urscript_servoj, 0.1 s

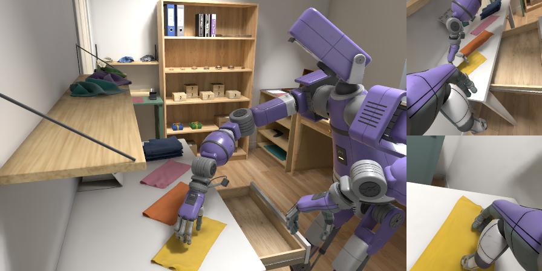R joints 95 11 -95 55 81 -35 -2, 621 43 833, 0 0 -100, 67 74 0, 58, tips 15 10 124, 21 83 125, 4 83 125, -13 84 122. L joints -46 84 57 131 -89 46 161, 355 269 962, 0 0 -100, -64 76 0, 55, tips 15 -12 125, 21 -82 125, 4 -82 125, -13 -82 122. Torso joints 455. Base. Camera 812 814 1460, -26 -91 -33, -96 27 2
servoj([1.6521, 0.1873, -1.6668, 0.9525, 1.4200, -0.6128, -0.0381]) # right
rq_move(101) # right
set_thumb([0.015, 0.010, 0.124]) # right
set_index([0.021, 0.083, 0.125]) # right
set_middle([0.004, 0.083, 0.125]) # right
set_ring([-0.013, 0.084, 0.122]) # right
servoj([-0.8099, 1.4590, 0.9936, 2.2944, -1.5518, 0.8052, 2.8168]) # left
rq_move(109) # left
set_thumb([0.015, -0.012, 0.125]) # left
set_index([0.021, -0.082, 0.125]) # left
set_middle([0.004, -0.082, 0.125]) # left
set_ring([-0.013, -0.082, 0.122]) # left
set_torso([0.455])
set_base([0.000, 0.000, 0.0000])

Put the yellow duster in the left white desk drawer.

servoj([1.6484, 0.1862, -1.6674, 0.9496, 1.4177, -0.6087, -0.0389]) # right
rq_move(110) # left
set_index([0.022, -0.082, 0.125]) # left
